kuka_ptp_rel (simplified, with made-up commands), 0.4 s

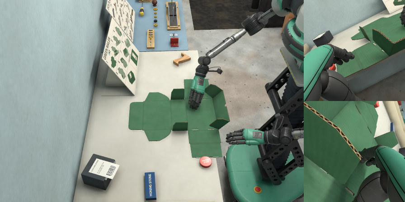R joints 29 30 -54 71 80 -40 -88, 472 -94 814, 35 3 -94, -1 100 2, 96, tips 14 -15 121, 21 106 124, 4 106 125, -13 107 122, -28 104 102. L joints -43 33 -6 109 10 4 28, 292 223 849, 40 -31 -86, -90 7 -44, 96, tips 15 12 123, 21 -104 125, 4 -106 125, -13 -107 122, -28 -104 102. Torso joints 424. Base. Camera 661 1236 2085, 2 -72 -69, -100 0 -4

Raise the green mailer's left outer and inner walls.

R: GRIP(91.4)
L: PTP_REL {A1 7.98, A2 -8.97, A3 -4.33, A4 -20.99, A5 -4.09, A6 20.49, A7 -5.01}
